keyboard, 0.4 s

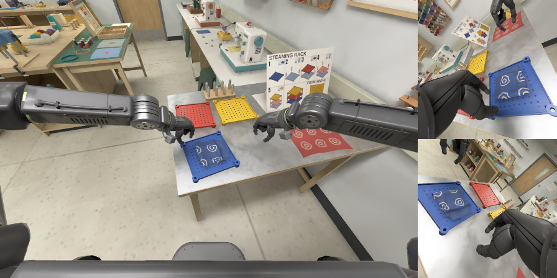R 193 413 358, 0 100 0, -60 0 80, 17, tips 12 18 104, 12 60 105, 6 36 62, -8 34 55, -18 33 50. L -82 413 344, 0 100 0, -68 0 -74, 17, tips 13 -18 104, 12 -60 106, 6 -36 63, -9 -34 55, -18 -33 50. Base. Head 0 50. Camera 565, 0 77 64, 100 0 0

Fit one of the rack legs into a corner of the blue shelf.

R> a1 x1 L> a1 B 3 117 -13.9
